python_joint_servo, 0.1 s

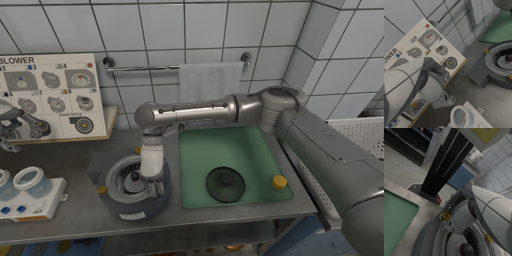R joints 77 21 -76 96 115 -83 -88, 453 72 117, 0 1 -100, -99 12 0, 28, tips 15 29 134, 26 72 135, 7 73 135, -11 44 70. L joints 37 107 -45 129 82 -38 27, 531 437 278, 0 0 -100, -94 34 0, 40, tips 14 -22 134, 25 -79 135, 7 -79 135, -11 -43 71. Torso joints 749. Base. Camera 138 -5 662, 72 -7 -69, -9 -100 0
right.servo_j([1.349, 0.373, -1.332, 1.675, 2.015, -1.453, -1.536])
right.gripper.move(0.028)
right.move_thumb(0.015, 0.029, 0.134)
right.move_index(0.026, 0.072, 0.135)
right.move_middle(0.007, 0.073, 0.135)
right.move_ring(-0.011, 0.044, 0.070)
left.servo_j([0.646, 1.868, -0.792, 2.255, 1.426, -0.666, 0.466])
left.gripper.move(0.040)
left.move_thumb(0.014, -0.022, 0.134)
left.move_index(0.025, -0.079, 0.135)
left.move_middle(0.007, -0.079, 0.135)
left.move_ring(-0.011, -0.043, 0.071)
torso.move(0.749)
base.move(0.000, 0.000, 0.000)

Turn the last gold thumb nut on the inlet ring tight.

right.servo_j([1.387, 0.294, -1.360, 1.608, 2.021, -1.609, -1.770])
right.gripper.move(0.020)
right.move_thumb(0.016, 0.032, 0.134)
right.move_index(0.026, 0.067, 0.135)
right.move_middle(0.007, 0.068, 0.135)
right.move_ring(-0.011, 0.044, 0.071)
left.servo_j([0.646, 1.867, -0.793, 2.257, 1.421, -0.666, 0.471])
left.gripper.move(0.041)
left.move_ring(-0.011, -0.044, 0.071)
torso.move(0.750)
